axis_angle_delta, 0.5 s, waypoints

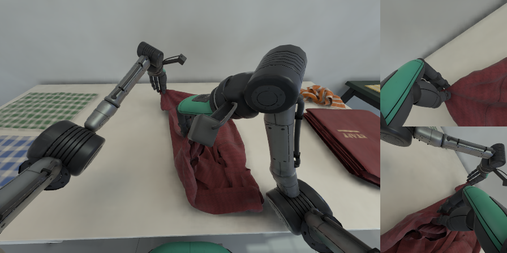R 412 1 943, 7 7 -100, 69 72 10, 0, tips 15 42 125, 22 55 127, 2 50 126, -13 47 122, -27 49 109. L 756 128 876, 5 1 -100, -99 -16 -5, 0, tips 14 -38 125, 21 -52 126, 4 -51 125, -12 -46 122, -27 -48 109. Base. Head 0 31. Camera 196 0 1193, 70 0 -71, 0 -100 0

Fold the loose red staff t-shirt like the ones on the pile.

right position: -0.1 0.0 0.1; rotation: -0.28 -0.10 0.96 0.6; gripper: 0.0; thumb: 0.4 3.7 -2.0; index: -0.3 -2.3 -1.0; middle: 0.3 -1.2 -0.6; ring: 0.0 0.1 0.0; little: 0.0 0.0 0.0
left position: -4.2 3.4 6.2; rotation: 0.06 -0.48 -0.88 8.8; thumb: 0.5 -3.8 -1.9; index: -0.2 2.2 -1.0; middle: 0.1 1.0 -0.5; ring: 0.0 0.0 0.0; little: 0.0 0.0 0.0
